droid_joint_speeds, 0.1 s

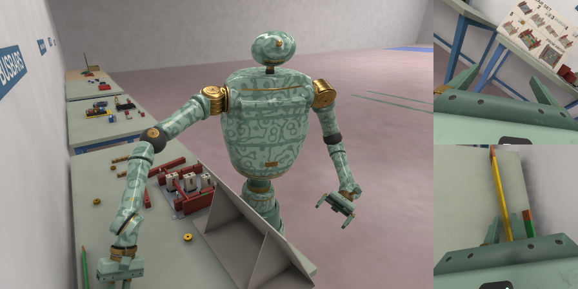R joints 75 54 -104 47 -97 29 -35, 601 -585 884, 56 -18 -81, 33 -84 42, 24. L joints -18 31 -11 87 -55 59 -124, 327 206 826, 58 -81 -7, -76 -57 33, 110. Torso joints 389. Base. Camera 1020 -368 1532, -89 13 -43, 15 99 -2

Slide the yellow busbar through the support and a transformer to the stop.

[-0.06, -0.05, 0.06, -0.12, 0.11, -0.01, -0.14, 0.78, 0.00, 0.00, 0.00, 0.00, 0.00, 0.00, 0.00, 0.00, 0.000, 0.000, 0.000, 0.00]
